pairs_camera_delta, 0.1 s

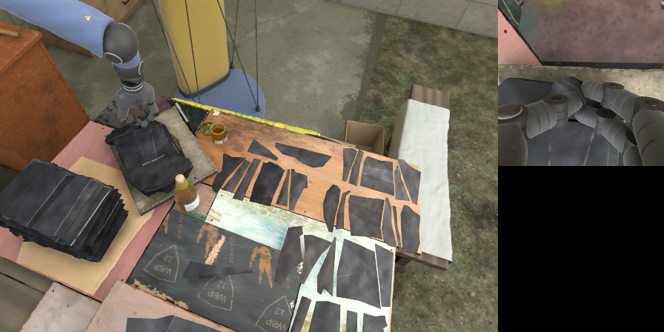R -360 -152 1116, -16 44 88, 88 -34 33, 0, tips 0 -10 172, 15 9 176, -15 4 173. Camera 1651, 0 -52 -85

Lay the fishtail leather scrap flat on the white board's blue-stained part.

position x=+5 y=-3 z=+0 rotation rx=+0.2 ry=+0.0 rz=+0.0 thumb thumb_x=+0 thumb_y=+17 thumb_z=-8 index index_x=+0 index_y=-16 index_z=-7 middle middle_x=+0 middle_y=-10 middle_z=-4
